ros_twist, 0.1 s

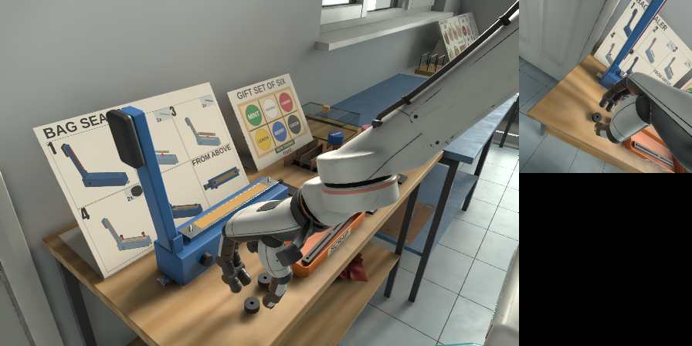R 511 364 752, 0 0 -100, 100 1 0, 40, tips 21 36 176, 34 97 178, 9 97 178, -14 57 94, -30 55 85. Camera 230 710 1222, 55 -68 -49, -77 -63 2

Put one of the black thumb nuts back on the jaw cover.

twist: {linear: {x: 0.014, y: -0.001, z: -0.069}, angular: {x: 0.00, y: 0.00, z: 0.00}}
gripper: {position: 0.045}
thumb: {thumb_x: 0.000, thumb_y: 0.000, thumb_z: 0.000}
index: {index_x: 0.000, index_y: 0.000, index_z: 0.000}
middle: {middle_x: 0.000, middle_y: 0.000, middle_z: 0.000}
ring: {ring_x: 0.000, ring_y: 0.000, ring_z: 0.000}
little: {little_x: 0.000, little_y: 0.000, little_z: 0.000}
